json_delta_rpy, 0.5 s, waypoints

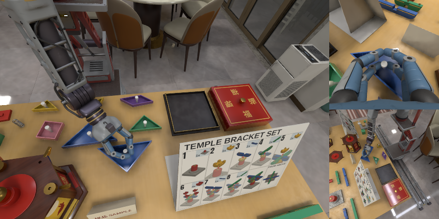R 779 237 77, 61 48 -63, 62 -79 0, 0, tips 18 -7 146, 18 6 146, -18 11 147, -18 -11 147. Base. Camera 955 274 623, -51 21 -83, 21 97 11

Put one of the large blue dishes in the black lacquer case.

{"arm": {"position": {"x": -31.3, "y": 42.2, "z": 51.7}, "thumb": {"thumb_x": 0.0, "thumb_y": 2.6, "thumb_z": -1.3}, "index": {"index_x": 0.0, "index_y": -4.3, "index_z": -2.2}, "middle": {"middle_x": 0.0, "middle_y": -8.9, "middle_z": -3.2}, "ring": {"ring_x": 0.0, "ring_y": 8.9, "ring_z": -3.2}}}
